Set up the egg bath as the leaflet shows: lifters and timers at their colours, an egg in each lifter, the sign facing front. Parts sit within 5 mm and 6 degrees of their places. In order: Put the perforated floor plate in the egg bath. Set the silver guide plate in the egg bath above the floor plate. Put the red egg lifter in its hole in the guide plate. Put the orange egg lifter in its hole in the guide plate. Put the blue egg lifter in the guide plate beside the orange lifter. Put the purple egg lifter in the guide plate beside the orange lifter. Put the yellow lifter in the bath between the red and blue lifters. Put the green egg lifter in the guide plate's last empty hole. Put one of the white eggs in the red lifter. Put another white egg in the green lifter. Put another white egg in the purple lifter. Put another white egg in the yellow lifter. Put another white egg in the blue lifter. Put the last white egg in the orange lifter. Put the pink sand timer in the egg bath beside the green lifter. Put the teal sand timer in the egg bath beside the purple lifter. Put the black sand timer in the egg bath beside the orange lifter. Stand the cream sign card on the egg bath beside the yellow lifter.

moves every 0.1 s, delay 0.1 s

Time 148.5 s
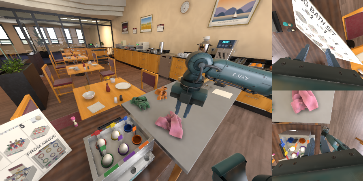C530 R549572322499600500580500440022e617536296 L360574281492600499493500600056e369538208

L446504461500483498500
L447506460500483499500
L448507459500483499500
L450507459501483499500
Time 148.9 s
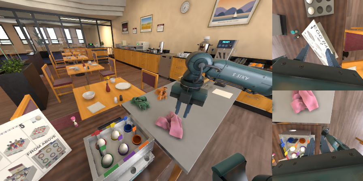C530 R549572322499600500580500440022e617536297 L337576264495600498469500595056e370542199

L450509459501484499500
L451512458501484499500
L452516458501483499500
L457523460501484499500
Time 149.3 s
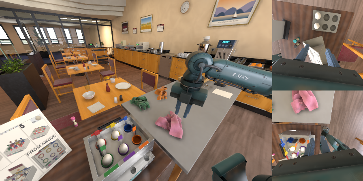C530 R549572322499600500580500440022e617536297 L315580245498600499446500584056e370543197

L462534464500485499500
L476548477500488500500
L491559493500493501500
L503564504500497501500
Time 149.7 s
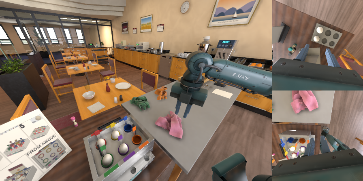C530 R549572322499600500580500440022e617536297 L300594230501600500429501571056e369544203

Re500500499 L511564511e500508497
L513558513e500506501
L512549512
L508530507
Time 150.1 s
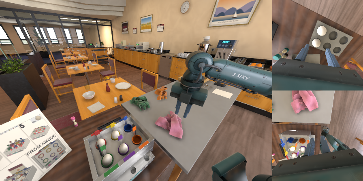C530 R549572322499600500580500440022e617536297 L303621233500600500427501569056e369548202

hold
hold
hold
L501513501500499500500
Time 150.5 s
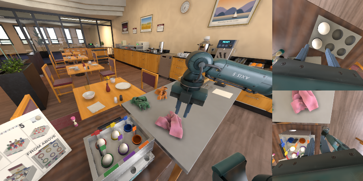C530 R549572322499600500580500440022e617536297 L305628235500600500427500569056e369549203

L501525500
L501527500
L500521500501500500497
L500512500
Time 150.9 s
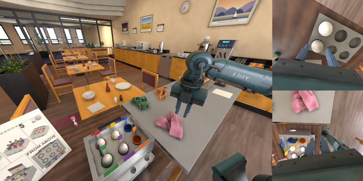C530 R549572322500600500580500440022e617536297 L306636234500600500427501568056e369552207

hold
L500500501500500501497
hold
L500500500500500500497
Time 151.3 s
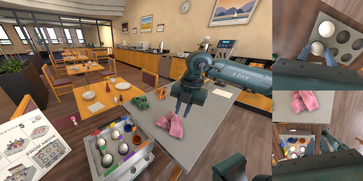C530 R549572322500600500580500440022e617536297 L306639235500600500427500568050e369553208

hold
L500500500500500500497
hold
L500500500500500500497
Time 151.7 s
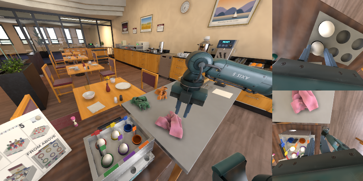C530 R549572322500600500580500440022e617536297 L306639235500600500427500568044e369553208

hold
L500500500500500500497
hold
hold
L500497500
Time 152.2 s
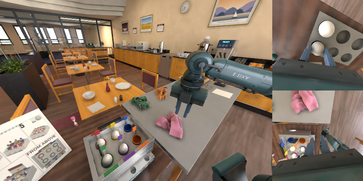C530 R549572322500600500580500440022e617536297 L306639235500600500427500568041e369553208

L500483501
L499467503
L496452509
L494443516
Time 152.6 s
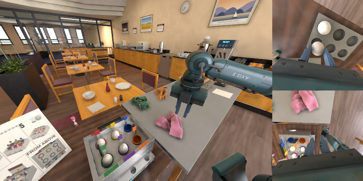C530 R549572322500600500580500440022e617536297 L305629236500600500427499568041e369550205

L493440519
L493440520
L496440523499501499500
L500442527499503499500e500479528
